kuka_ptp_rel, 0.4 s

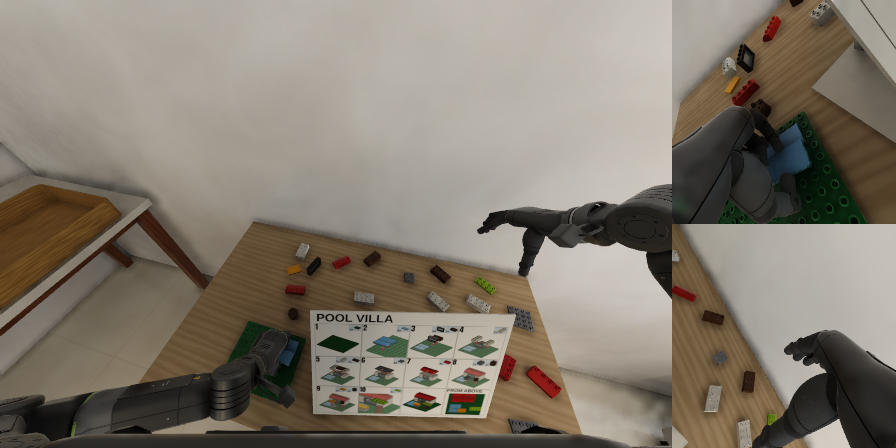R joints -2 66 19 126 71 -81 13, 367 -368 326, 0 0 -100, 96 26 0, 96, tips 15 -12 123, 21 106 124, 4 106 125, -13 107 122, -28 104 102. L joints 12 53 -78 126 -15 -61 75, 225 150 20, 0 0 -100, -96 28 0, 16, tips 16 -25 107, 17 -67 109, 7 -45 63, -10 -43 56, -22 -41 51. Torso joints 373. Base. Head 0 47. Camera 70 -1 725, 68 0 -73, 0 -100 0

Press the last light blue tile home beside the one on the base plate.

L: PTP_REL {A1 -1.03, A2 -0.87, A3 0.48, A4 -0.75, A5 -1.12, A6 -1.12, A7 1.56}
L: GRIP(0.8)
